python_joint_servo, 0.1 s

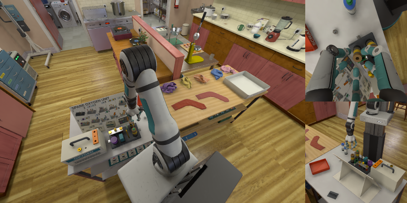R joints 7 34 122 -1 24 -87, 487 -56 209, 0 -1 -100, 16 99 -1, 52, tips 0 -34 147, 32 -11 147, 20 27 146, -20 27 146, -32 -11 146. Torso joints 896. Base. Camera 2 139 1018, 50 -40 -77, -62 -79 0
arm.servo_j([0.127, 0.592, 2.132, -0.021, 0.415, -1.521])
arm.gripper.move(0.052)
arm.move_thumb(0.000, -0.034, 0.147)
arm.move_index(0.032, -0.011, 0.147)
arm.move_middle(0.020, 0.027, 0.146)
arm.move_ring(-0.020, 0.027, 0.146)
arm.move_little(-0.032, -0.011, 0.146)
torso.move(0.896)
base.move(0.000, 0.000, 0.000)

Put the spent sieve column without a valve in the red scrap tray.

arm.servo_j([0.060, 0.687, 2.047, 0.010, 0.408, -1.455])
arm.gripper.move(0.051)
arm.move_thumb(0.000, -0.033, 0.147)
